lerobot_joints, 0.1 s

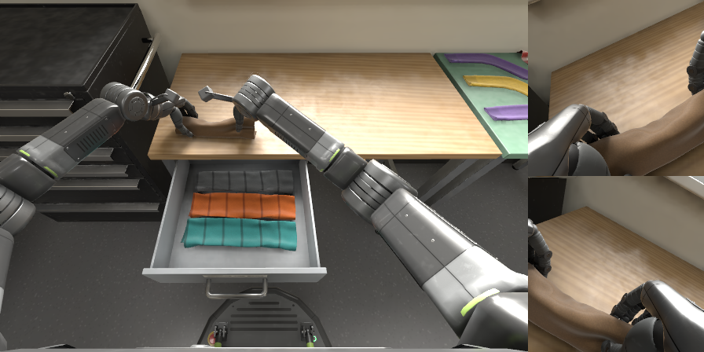R joints 61 0 -56 68 19 -69 57, 624 77 820, 5 21 -98, 100 0 5, 20, tips 15 29 125, 21 63 126, 3 66 125, -13 60 122, -28 61 109. L joints 62 43 -62 76 66 -46 28, 634 225 800, 0 -32 -95, -100 9 -3, 44, tips 15 -17 124, 21 -75 125, 4 -77 125, -13 -76 122, -27 -77 109. Torso joints 246. Base. Head 0 52. Camera 109 2 1321, 55 0 -84, 0 -100 0
{"right_j1.pos": 60.9, "right_j2.pos": -0.2, "right_j3.pos": -55.7, "right_j4.pos": 67.6, "right_j5.pos": 19.2, "right_j6.pos": -69.4, "right_j7.pos": 57.4, "right_grip.pos": 21, "right_thumb_x.pos": 14.9, "right_thumb_y.pos": 29.4, "right_thumb_z.pos": 124.6, "right_index_x.pos": 21.3, "right_index_y.pos": 63.5, "right_index_z.pos": 125.8, "right_middle_x.pos": 3.4, "right_middle_y.pos": 66.1, "right_middle_z.pos": 125.0, "right_ring_x.pos": -13.0, "right_ring_y.pos": 59.7, "right_ring_z.pos": 122.0, "right_little_x.pos": -27.9, "right_little_y.pos": 61.2, "right_little_z.pos": 109.3, "left_j1.pos": 62.2, "left_j2.pos": 42.6, "left_j3.pos": -62.1, "left_j4.pos": 75.6, "left_j5.pos": 65.9, "left_j6.pos": -45.9, "left_j7.pos": 28.3, "left_grip.pos": 45, "left_thumb_x.pos": 15.3, "left_thumb_y.pos": -17.3, "left_thumb_z.pos": 124.1, "left_index_x.pos": 20.7, "left_index_y.pos": -75.3, "left_index_z.pos": 124.7, "left_middle_x.pos": 4.2, "left_middle_y.pos": -76.7, "left_middle_z.pos": 124.8, "left_ring_x.pos": -13.0, "left_ring_y.pos": -75.8, "left_ring_z.pos": 122.0, "left_little_x.pos": -27.3, "left_little_y.pos": -76.9, "left_little_z.pos": 109.2, "t1.pos": 246.1, "forward.pos": 0.0, "left.pos": 0.0, "turn_left.pos": 0.0, "pan.pos": 0.0, "tilt.pos": 51.9}

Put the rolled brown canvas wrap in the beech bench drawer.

{"right_j1.pos": 60.8, "right_j2.pos": -0.1, "right_j3.pos": -55.7, "right_j4.pos": 68.1, "right_j5.pos": 19.1, "right_j6.pos": -69.8, "right_j7.pos": 57.6, "right_grip.pos": 17, "right_thumb_x.pos": 15.0, "right_thumb_y.pos": 32.1, "right_thumb_z.pos": 124.1, "right_index_x.pos": 21.2, "right_index_y.pos": 61.3, "right_index_z.pos": 125.0, "right_middle_x.pos": 3.4, "right_middle_y.pos": 66.0, "right_middle_z.pos": 125.1, "right_ring_x.pos": -12.9, "right_ring_y.pos": 58.6, "right_ring_z.pos": 121.6, "right_little_x.pos": -27.8, "right_little_y.pos": 61.4, "right_little_z.pos": 109.3, "left_j1.pos": 61.8, "left_j2.pos": 43.3, "left_j3.pos": -62.1, "left_j4.pos": 76.9, "left_j5.pos": 64.9, "left_j6.pos": -45.9, "left_j7.pos": 29.9, "left_grip.pos": 39, "left_thumb_x.pos": 15.4, "left_thumb_y.pos": -20.9, "left_thumb_z.pos": 124.2, "left_index_x.pos": 20.7, "left_index_y.pos": -73.4, "left_index_z.pos": 124.6, "left_middle_x.pos": 4.2, "left_middle_y.pos": -73.3, "left_middle_z.pos": 124.8, "left_ring_x.pos": -13.0, "left_ring_y.pos": -70.2, "left_ring_z.pos": 122.0, "left_little_x.pos": -27.2, "left_little_y.pos": -71.9, "left_little_z.pos": 109.2, "t1.pos": 246.1, "forward.pos": 0.0, "left.pos": 0.1, "turn_left.pos": 0.0, "pan.pos": -0.1, "tilt.pos": 51.9}
